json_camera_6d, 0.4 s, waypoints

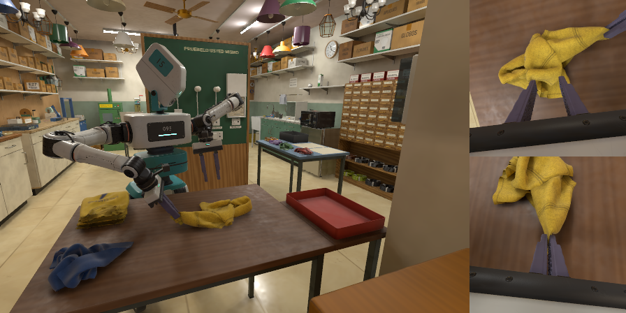R -235 231 926, 43 75 50, 21 45 -87, 4. L -101 97 1044, 15 99 5, -96 16 -24, 46. Base. Camera 1306, 0 -97 -24
{"right": {"position": [-0.235, 0.231, 0.926], "rotation": [0.877, -0.479, -0.036, 0.210, 0.452, -0.867], "gripper": 0.004}, "left": {"position": [-0.101, 0.097, 1.044], "rotation": [0.240, 0.009, -0.971, -0.959, 0.158, -0.236], "gripper": 0.046}, "base": [0.000, 0.000, 0.000]}

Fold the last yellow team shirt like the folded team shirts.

{"right": {"position": [-0.234, 0.231, 0.926], "rotation": [0.877, -0.479, -0.036, 0.211, 0.451, -0.867], "gripper": 0.005}, "left": {"position": [-0.107, 0.110, 1.047], "rotation": [0.108, 0.063, -0.992, -0.967, 0.236, -0.091], "gripper": 0.043}, "base": [0.000, 0.000, 0.000]}
